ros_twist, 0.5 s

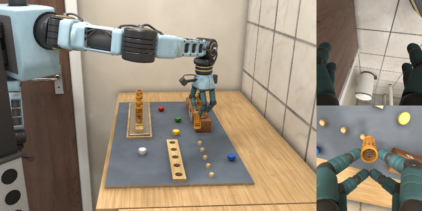R 436 -511 1037, 1 0 -100, 42 91 0, 20, tips 19 -18 131, 19 18 131, -19 8 127, -19 -8 128. L 73 337 586, -11 29 -95, -68 -72 -14, 112, tips 19 66 131, 19 -66 131, -19 -66 131, -19 66 131. Base. Camera -516 -1171 1463, 69 64 -34, 68 -74 0

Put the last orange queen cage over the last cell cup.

right_twist: {linear: {x: 0.060, y: 0.224, z: 0.045}, angular: {x: 0.00, y: 0.00, z: 0.00}}
right_gripper: {position: 0.006}
right_thumb: {thumb_x: 0.000, thumb_y: -0.009, thumb_z: 0.004}
right_index: {index_x: 0.000, index_y: 0.013, index_z: 0.004}
right_middle: {middle_x: 0.000, middle_y: 0.011, middle_z: 0.004}
right_ring: {ring_x: 0.000, ring_y: -0.012, ring_z: 0.002}
left_twist: {linear: {x: 0.000, y: 0.000, z: 0.000}, angular: {x: 0.00, y: 0.00, z: 0.00}}
left_gripper: {position: 0.112}
left_thumb: {thumb_x: 0.000, thumb_y: 0.000, thumb_z: 0.000}
left_index: {index_x: 0.000, index_y: 0.000, index_z: 0.000}
left_middle: {middle_x: 0.000, middle_y: 0.000, middle_z: 0.000}
left_ring: {ring_x: 0.000, ring_y: 0.000, ring_z: 0.000}
cmd_vel: {linear: {x: 0.000, y: 0.000}, angular: {z: 0.000}}
